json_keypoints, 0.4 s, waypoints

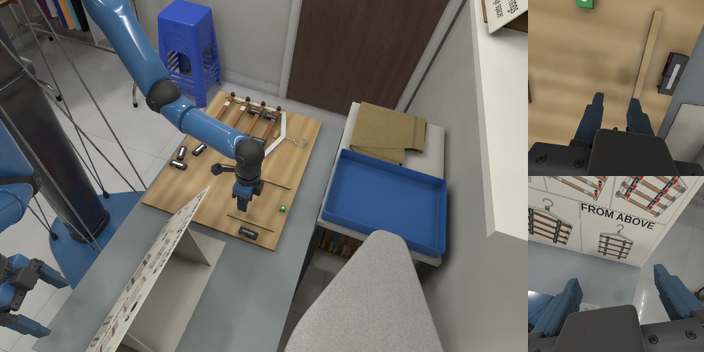R 345 -428 176, 48 3 -88, 38 -91 18, 94. L 594 33 63, -2 0 -100, -3 -100 0, 32. Base. Camera 770 -510 920, -14 60 -78, 94 33 8
{"right": {"points": [287.6, -431.9, 281.5, 323.5, -376.0, 166.4, 367.3, -479.3, 186.4]}, "left": {"points": [596.0, 32.5, 182.8, 593.3, 6.8, 62.7, 594.8, 59.0, 62.9]}, "base": [0.0, 0.0, 0.000]}

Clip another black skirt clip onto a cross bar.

{"right": {"points": [287.5, -431.9, 281.4, 323.4, -376.0, 166.4, 367.3, -479.3, 186.3]}, "left": {"points": [622.0, -37.8, 181.5, 621.2, -64.4, 61.6, 623.2, -12.2, 61.4]}, "base": [0.0, -0.1, 0.000]}
